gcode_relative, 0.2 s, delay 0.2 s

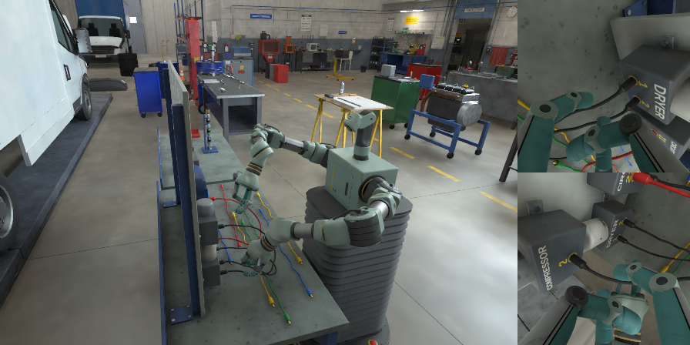R 592 69 347, 51 33 -79, -86 26 -45, 31, tips 0 28 103, 19 10 147, -19 11 146. L 597 186 161, 50 -30 -82, 87 17 47, 32, tips 0 -29 103, 19 -11 146, -19 -11 146. Base. Camera 821 1081 973, -27 -87 -42, -96 29 1

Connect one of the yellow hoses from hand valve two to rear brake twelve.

T1 G91 G1 X-7.3 Y-27.0 Z-2.1 A-1.1 B0.8 C-3.3 S38.4
T1 M100 (thumb) 0.0 -36.5 20.0
T1 M100 (index) 3.1 2.5 -9.0
T1 M100 (middle) -2.9 1.5 -8.2
T2 G91 G1 X-4.6 Y11.8 Z-1.9 A0.7 B0.3 C2.3 S38.1
T2 M100 (thumb) 0.0 36.5 20.0
T2 M100 (index) 3.1 -1.5 -9.0
T2 M100 (middle) -3.1 -1.5 -9.0
